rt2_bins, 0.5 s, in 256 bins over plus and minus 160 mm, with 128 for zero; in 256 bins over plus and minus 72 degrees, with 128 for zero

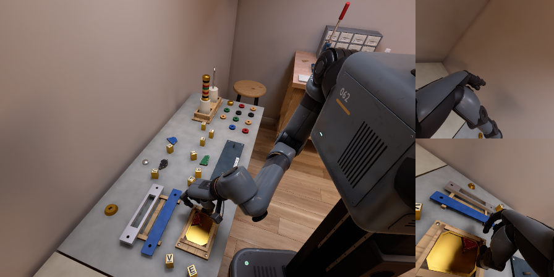R 422 -39 914, 0 -1 -100, 85 -53 1, 15, tips 17 25 108, 26 68 109, 6 44 74, -13 40 67. L 518 308 1289, 45 -88 -16, -86 -47 19, 96, tips 17 13 122, 29 -106 123, 6 -107 125, -18 -107 121. Base. Camera 406 326 1519, 0 -76 -65, -100 -4 5

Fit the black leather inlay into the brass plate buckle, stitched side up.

0 128 129 114 123 121 129 216 128 128 128 128 128 128 128 128 128 128 128 128 128 128 128 128 128 128 0 128 128 128 128 128 128 128 128 128 128 128 128 128 128 128
